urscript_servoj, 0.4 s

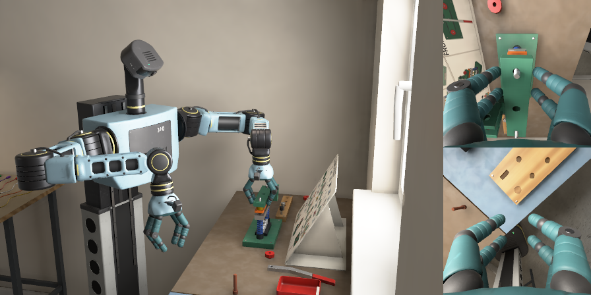R joints 103 69 -99 120 -94 88 -19, 443 -277 991, 16 -6 -98, -34 -94 1, 31, tips 19 -24 131, 19 24 131, -19 24 131, -19 -24 131. L joints 73 67 -75 124 -96 94 -101, 394 244 938, -1 2 -100, -92 -38 0, 43, tips 19 29 130, 19 -30 131, -19 -30 131, -19 30 131. Torso joints 691. Base. Camera 1299 -1157 1581, -59 77 -26, 80 60 -2
servoj([1.8022, 1.2037, -1.7270, 2.1016, -1.6371, 1.5287, -0.3267]) # right
rq_move(183) # right
set_thumb([0.019, -0.024, 0.131]) # right
set_index([0.019, 0.024, 0.131]) # right
set_middle([-0.019, 0.024, 0.131]) # right
set_ring([-0.019, -0.024, 0.131]) # right
servoj([1.2728, 1.1643, -1.3126, 2.1605, -1.6808, 1.6374, -1.7708]) # left
rq_move(157) # left
set_thumb([0.019, 0.029, 0.130]) # left
set_index([0.019, -0.030, 0.131]) # left
set_middle([-0.019, -0.030, 0.131]) # left
set_ring([-0.019, 0.030, 0.131]) # left
set_torso([0.691])
set_base([0.000, 0.000, 0.0000])

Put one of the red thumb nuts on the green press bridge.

servoj([1.8012, 1.2034, -1.7277, 2.1001, -1.6378, 1.5273, -0.3277]) # right
rq_move(182) # right
servoj([1.3248, 1.0773, -1.2782, 2.0934, -1.6314, 1.7063, -1.5042]) # left
rq_move(149) # left
set_thumb([0.019, 0.031, 0.130]) # left
set_index([0.019, -0.032, 0.131]) # left
set_middle([-0.019, -0.031, 0.131]) # left
set_ring([-0.019, 0.031, 0.131]) # left
